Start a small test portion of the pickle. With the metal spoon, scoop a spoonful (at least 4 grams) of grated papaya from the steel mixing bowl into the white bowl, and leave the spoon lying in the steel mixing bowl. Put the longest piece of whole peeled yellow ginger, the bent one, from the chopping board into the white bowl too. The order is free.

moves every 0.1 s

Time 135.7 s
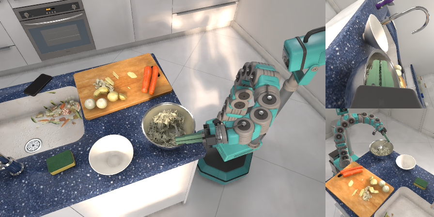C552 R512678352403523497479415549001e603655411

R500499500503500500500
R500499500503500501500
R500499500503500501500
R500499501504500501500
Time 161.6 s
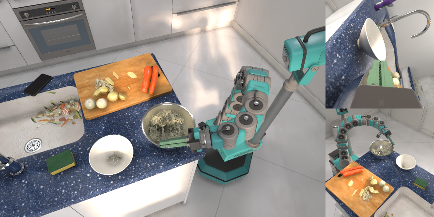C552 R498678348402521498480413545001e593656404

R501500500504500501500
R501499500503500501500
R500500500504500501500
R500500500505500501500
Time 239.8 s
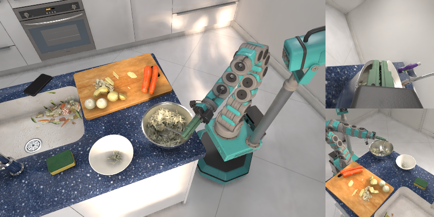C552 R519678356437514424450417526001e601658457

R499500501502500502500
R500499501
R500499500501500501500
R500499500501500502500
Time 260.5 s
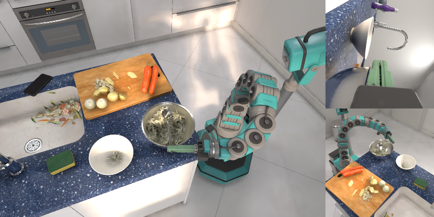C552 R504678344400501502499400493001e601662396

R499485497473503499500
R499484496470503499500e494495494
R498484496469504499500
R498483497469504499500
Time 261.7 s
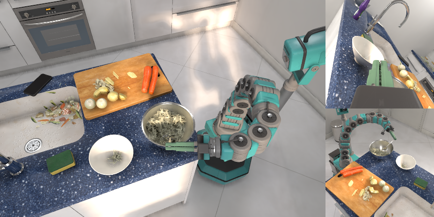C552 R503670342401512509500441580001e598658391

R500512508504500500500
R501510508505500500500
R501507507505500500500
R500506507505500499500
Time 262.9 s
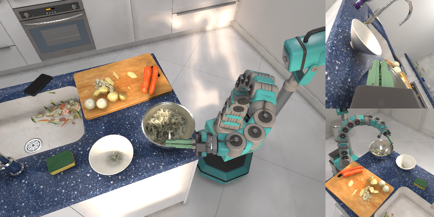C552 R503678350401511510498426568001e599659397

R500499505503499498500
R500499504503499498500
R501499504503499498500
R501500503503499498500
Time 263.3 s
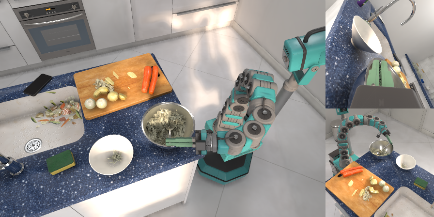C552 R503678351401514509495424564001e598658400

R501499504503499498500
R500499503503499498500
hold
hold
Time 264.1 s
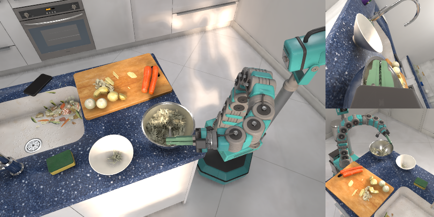C552 R503678352402517507491420560001e598657402

R500500502503499499500
R500499502503499499500
R500499502503500499500
R500499501503500499500
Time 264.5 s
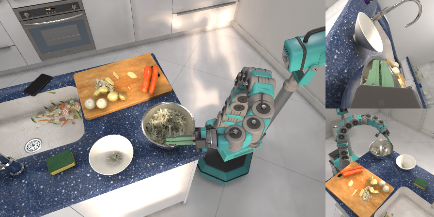C552 R503678352402518507489418557001e597657403

R500499501503500499500
R500499502503500500500
R500499501504500500500
R500499501504500500500
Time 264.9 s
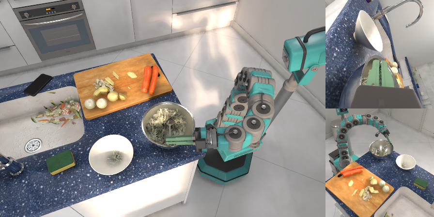C552 R503678352402519507488416553001e597657402

R500499501503500500500
R500499501503500500500
R500499501503500500500
R501498501503500500500
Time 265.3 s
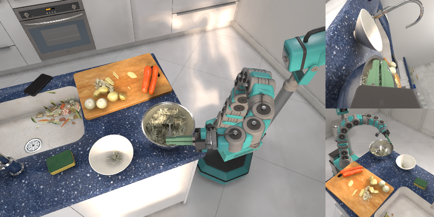C552 R503678352402518508488414549001e597657402

R501498501503500500500
R500499500504500500500
R500499500504500500500
R500499500504500501500
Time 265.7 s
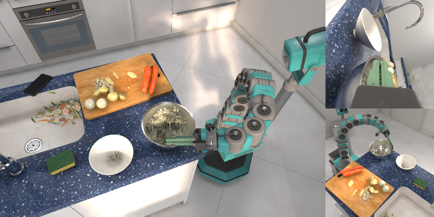C552 R503678352402518509488411544001e597657401

R500499500504500501500
R500499500504500501500
R500499499505501501500
R499499498506501501500
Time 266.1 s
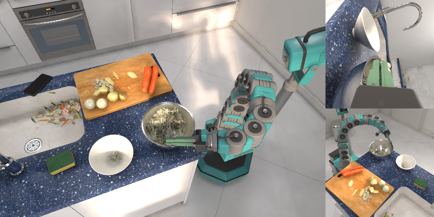C552 R503678351402516511489408539001e598658399

R499499498507501502500
R499499498508501503500e499505491
R500500496509501503500
R500501495511501503500
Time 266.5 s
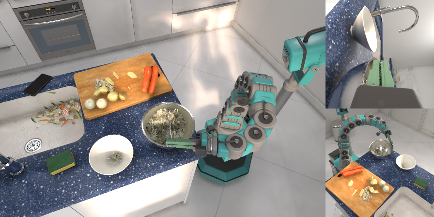C552 R503678350402511514493404528001e597660395

R499500494514501504500
R499501495517500503500
R500502495520500501500
R500502496520500500500
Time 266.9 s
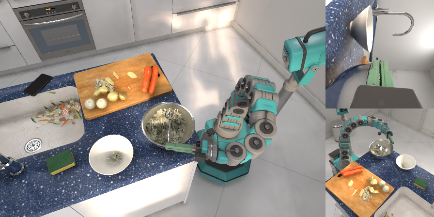C552 R503679347401503516497400503001e599663389

R500503496518500500500
R500502497513500500500
R500501498508500500500
hold
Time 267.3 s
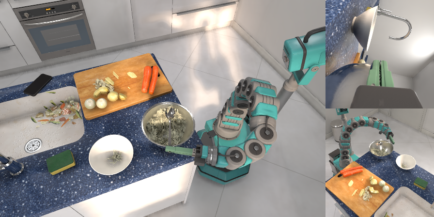C552 R503680345401500516497402482001e599665386

R500499501501500500500
hold
hold
hold
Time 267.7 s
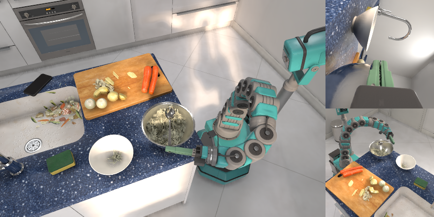C552 R503680345401500516497402481001e599665386

hold
hold
hold
hold
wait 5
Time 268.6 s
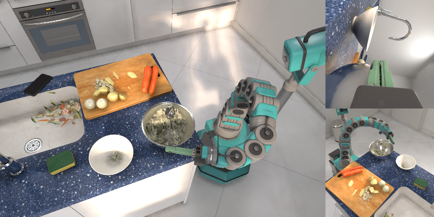C552 R503680345401500516497402481001e599665386

hold
hold
hold
hold
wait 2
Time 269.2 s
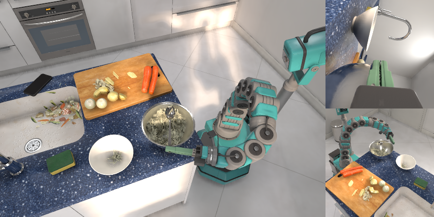C552 R503680345401500516497402481001e599665386

hold
hold
hold
hold
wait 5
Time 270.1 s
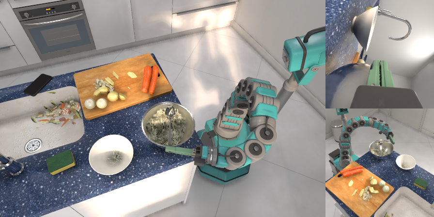C552 R503680345401500516497402481001e599665386

hold
hold
hold
hold
hold
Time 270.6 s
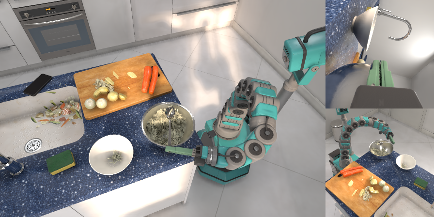C552 R503680345401500516497402481001e599665386

hold
hold
hold
hold
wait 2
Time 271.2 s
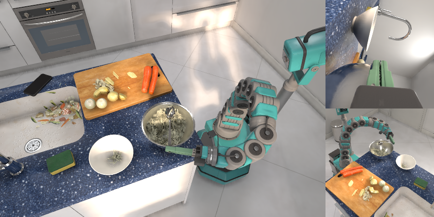C552 R503680345401500516497402481001e599665386

hold
hold
hold
hold
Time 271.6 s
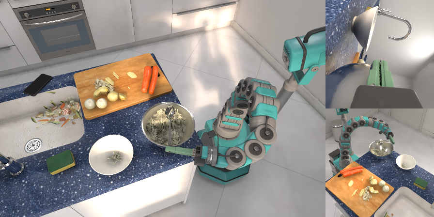C552 R503680345401500516497402481001e599665386

hold
hold
hold
hold
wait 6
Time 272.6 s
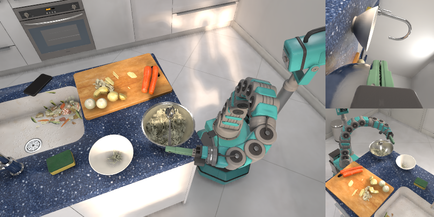C552 R503680345401500516497402481001e599665386

hold
hold
hold
hold
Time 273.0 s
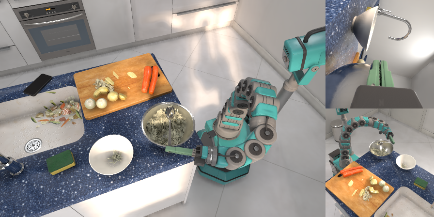C552 R503680345401500516497402481001e599665386

hold
hold
hold
hold
hold
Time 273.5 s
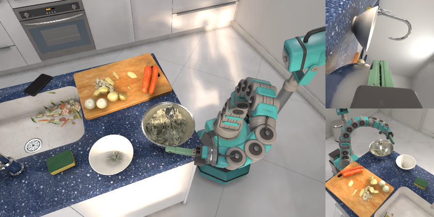C552 R503680345401500516497402481001e599665386

hold
hold
hold
hold
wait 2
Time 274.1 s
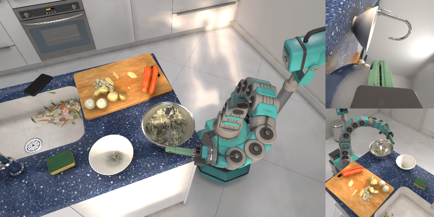C552 R503680345401500516497402481001e599665386

hold
hold
hold
hold
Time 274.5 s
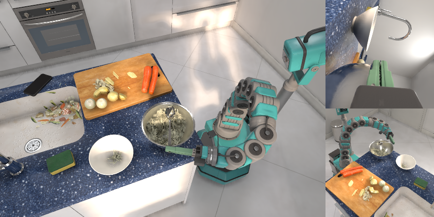C552 R503680345401500516497402481001e599665386

hold
hold
hold
hold
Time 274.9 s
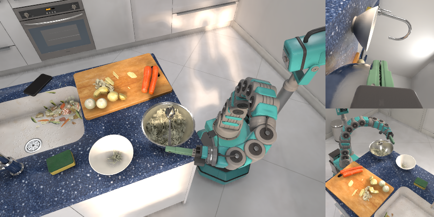C552 R503680345401500516497402481001e599665386

hold
hold
hold
hold
hold
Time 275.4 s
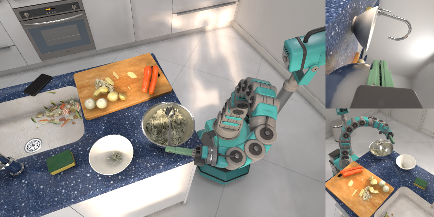C552 R503680345401500516497402481001e599665386

hold
hold
hold
hold
hold
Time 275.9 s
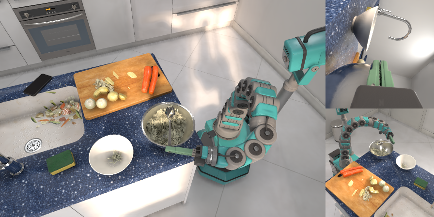C552 R503680345401500516497402481001e599665386

hold
hold
hold
hold
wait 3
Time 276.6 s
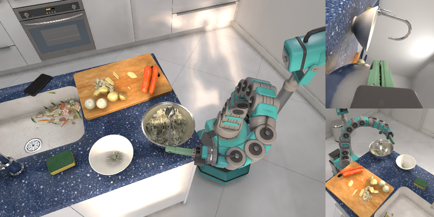C552 R503680345401500516497402481001e599665386

hold
hold
hold
hold
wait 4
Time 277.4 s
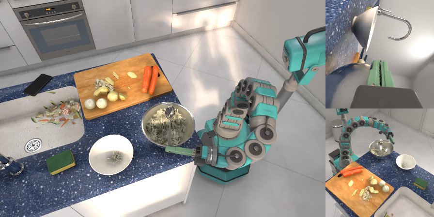C552 R503680345401500516497402481001e599665386

hold
hold
hold
hold
hold
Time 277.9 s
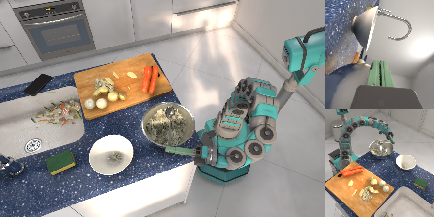C552 R503680345401500516497402481001e599665386

hold
hold
hold
hold
hold
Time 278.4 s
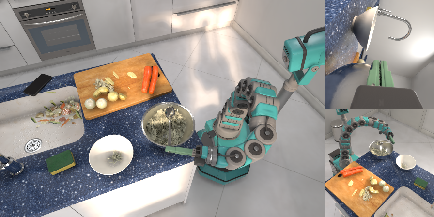C552 R503680345401500516497402481001e599665386

hold
hold
hold
hold
hold
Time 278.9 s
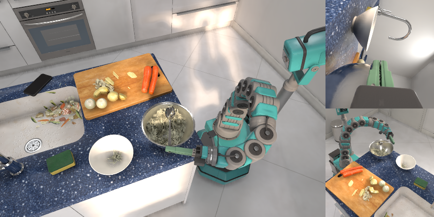C552 R503680345401500516497402481001e599665386

hold
hold
R503498500498498499500
R505496500494495499500
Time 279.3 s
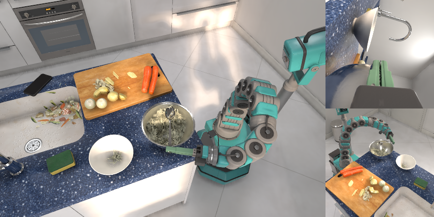C552 R503679344401501514496401484001e599665387

R509493499489491499500e505490524
R513491498484487498500
R517490497481484496500
R518490498480482496500
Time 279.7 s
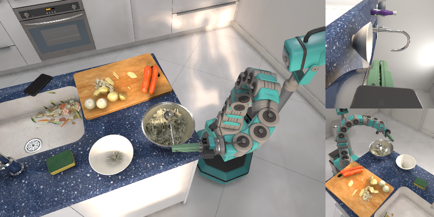C552 R509676343400505493494400508001e603660400

R517492500482483496500
R514498503486485496500
R512501504490487496500e504497536
R510504507493489496500e502499533
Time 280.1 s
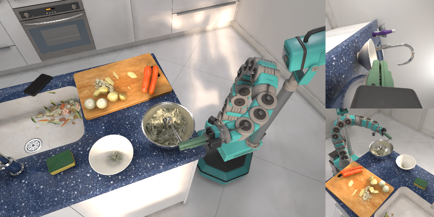C552 R516675344405507471485404525001e607657418

R509505508494489497500e503500530
R509505508494489497500
R507505510494491496500
R504504509494493495500
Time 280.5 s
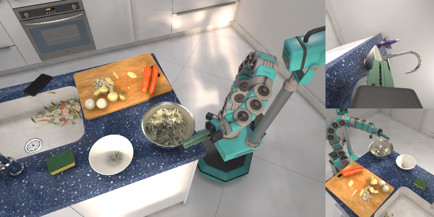C552 R519678348410507457478408532001e609658430

R500501510493495494500
R496500510493497495500
R494500510495499495500
R494500509496499496500
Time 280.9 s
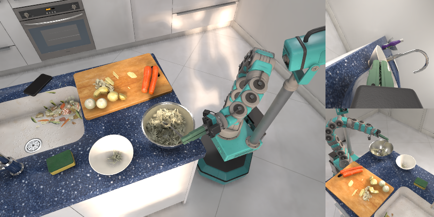C552 R518678352412510453469413539001e608658437

R494499509498499497500
R495500508500499498500
R495500508500499498500
R495500508500499498500
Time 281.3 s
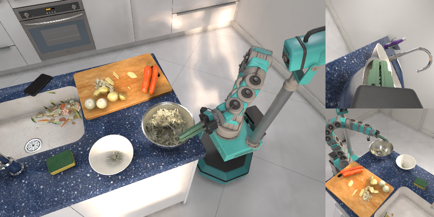C552 R516678355414512451466415539001e606657441

R496499508501499498500
R496500506
R497501505502500499500e493500506
R497501504502499499500e493500506
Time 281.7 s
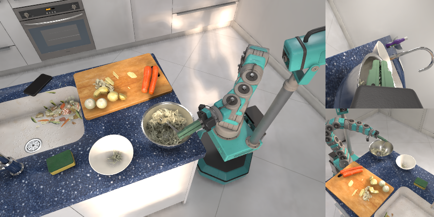C552 R515678357415515450464415537001e603657444

R497501504502499500500e496500504
R498501503502500501500e498500501
R499500502502500501500
R499500501503500501500
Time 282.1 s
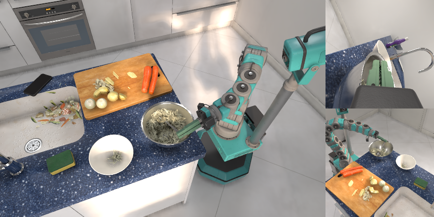C552 R514678358415515450464413534001e602657446

R499500501503501502500
R499500502502501502500
R499500502502500501500
R498500502502500501500
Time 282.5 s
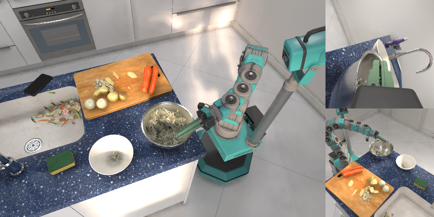C552 R514678358414515451466411532001e603657445

R498500501502500501500
R499500501502500502500
R500499501502500502500
R500499501502500501500
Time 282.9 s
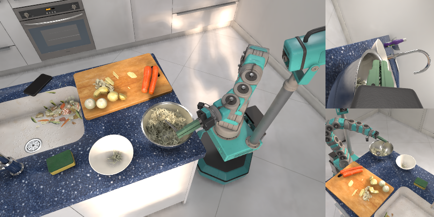C552 R514678358414514451468410529001e603657445

R499499501502500501500
R499500501502500501500
R499500501502500501500
hold
